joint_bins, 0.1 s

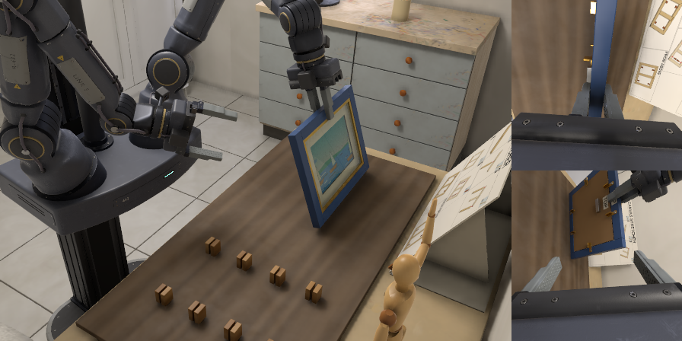R joints -44 25 -7 145 -2 -50 89, 372 60 219, 69 66 -29, 34 5 94, 110. L joints 35 16 45 102 -43 56 -59, 492 268 228, 33 4 -94, 94 11 33, 18. Torso joints 531. Base. Camera 1031 -653 794, -52 64 -56, 78 63 1

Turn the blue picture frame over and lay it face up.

128 128 128 128 128 128 128 255 127 126 124 137 115 111 139 0 128 128 128 128
